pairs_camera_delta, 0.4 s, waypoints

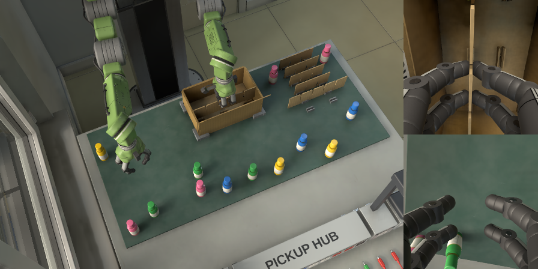R -232 97 1648, 4 47 88, 78 -56 26, 31, tips 19 -23 146, 18 23 147, -18 23 146, -18 -24 147. L 88 -130 1802, 6 46 88, -37 -81 45, 0, tips 18 6 146, 18 -6 146, -18 -6 146, -18 6 146. Base. Camera 1647, -4 -47 -88

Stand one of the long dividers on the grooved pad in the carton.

R: position x=+1 y=+0 z=+0 rotation rx=+0.1 ry=-0.2 rz=-0.6 grip=+1 thumb thumb_x=+0 thumb_y=+0 thumb_z=+0 index index_x=+0 index_y=+0 index_z=-1 middle middle_x=+0 middle_y=+0 middle_z=+0 ring ring_x=+0 ring_y=+0 ring_z=-1 | L: position x=+1 y=+9 z=+19 rotation rx=-0.2 ry=-0.2 rz=-0.2 thumb thumb_x=+0 thumb_y=-22 thumb_z=-13 index index_x=+0 index_y=+32 index_z=-22 middle middle_x=+0 middle_y=+31 middle_z=-21 ring ring_x=+0 ring_y=-31 ring_z=-21 | base forward=+0 left=+0 turn_left=+0.0
